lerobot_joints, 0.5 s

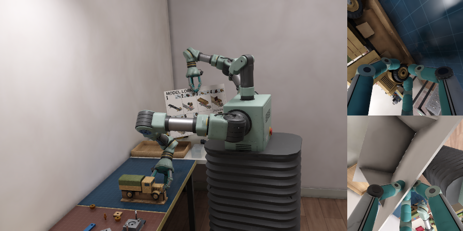R joints 142 49 -131 61 -115 154 -6, 446 -438 394, -17 20 -97, -63 73 26, 0, tips 0 -8 146, 5 5 146, -5 5 146. L joints 99 16 -131 112 -129 122 -32, 387 252 40, -10 74 -66, 9 -66 -75, 23, tips 0 15 142, 22 -6 145, -21 -5 145. Torso joints 319. Base. Camera -261 1431 704, 41 -88 -23, -91 -41 -8
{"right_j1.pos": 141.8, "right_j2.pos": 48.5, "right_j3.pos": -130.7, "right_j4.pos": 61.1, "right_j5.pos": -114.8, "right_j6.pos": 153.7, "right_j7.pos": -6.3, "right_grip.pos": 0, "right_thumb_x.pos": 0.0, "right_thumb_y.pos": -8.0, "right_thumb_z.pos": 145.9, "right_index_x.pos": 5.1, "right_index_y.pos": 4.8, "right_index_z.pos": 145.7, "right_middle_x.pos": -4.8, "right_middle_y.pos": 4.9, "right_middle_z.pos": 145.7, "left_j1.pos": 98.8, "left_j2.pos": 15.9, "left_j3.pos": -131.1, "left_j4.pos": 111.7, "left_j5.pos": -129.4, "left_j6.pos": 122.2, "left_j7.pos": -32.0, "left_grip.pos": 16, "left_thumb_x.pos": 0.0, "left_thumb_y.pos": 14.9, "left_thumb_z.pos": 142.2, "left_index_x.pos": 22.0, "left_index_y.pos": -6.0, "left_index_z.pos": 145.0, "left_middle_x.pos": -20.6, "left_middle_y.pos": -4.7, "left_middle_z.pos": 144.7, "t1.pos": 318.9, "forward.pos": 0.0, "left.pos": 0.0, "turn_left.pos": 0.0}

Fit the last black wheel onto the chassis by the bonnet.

{"right_j1.pos": 142.0, "right_j2.pos": 48.3, "right_j3.pos": -130.9, "right_j4.pos": 60.9, "right_j5.pos": -114.8, "right_j6.pos": 154.0, "right_j7.pos": -6.5, "right_grip.pos": 19, "right_thumb_x.pos": 0.0, "right_thumb_y.pos": 15.1, "right_thumb_z.pos": 130.3, "right_index_x.pos": -21.7, "right_index_y.pos": -12.6, "right_index_z.pos": 121.2, "right_middle_x.pos": 21.3, "right_middle_y.pos": -12.0, "right_middle_z.pos": 122.6, "left_j1.pos": 98.8, "left_j2.pos": 16.3, "left_j3.pos": -131.4, "left_j4.pos": 112.1, "left_j5.pos": -129.6, "left_j6.pos": 122.0, "left_j7.pos": -31.9, "left_grip.pos": 6, "left_thumb_x.pos": 0.0, "left_thumb_y.pos": 14.3, "left_thumb_z.pos": 142.6, "left_index_x.pos": 9.0, "left_index_y.pos": -4.8, "left_index_z.pos": 140.9, "left_middle_x.pos": -7.2, "left_middle_y.pos": -4.1, "left_middle_z.pos": 140.1, "t1.pos": 319.0, "forward.pos": 0.0, "left.pos": 0.1, "turn_left.pos": 0.0}
